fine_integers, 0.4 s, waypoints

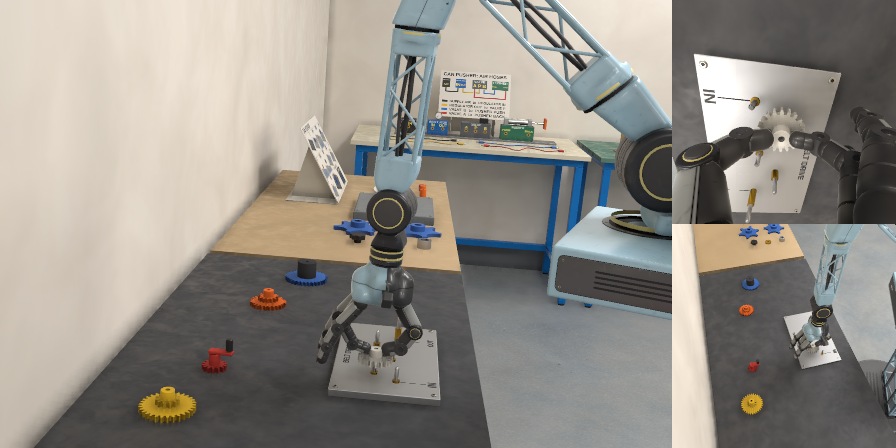R 496 123 917, 5 1 -100, 90 43 5, 18, tips 0 -25 157, 30 94 176, 0 16 160, -30 94 176. Base. Camera -71 1460 1521, 43 -87 -24, -89 -46 6
49571,12268,91722,16489,26276,486,1777,0,-2473,15745,3034,9433,17618,0,1635,15973,-3034,9432,17618,0,0,0

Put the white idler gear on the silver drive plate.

49542,12276,90616,16486,26275,491,283,0,-1772,15417,3034,9418,17623,0,631,15465,-3034,9418,17623,-19,0,0
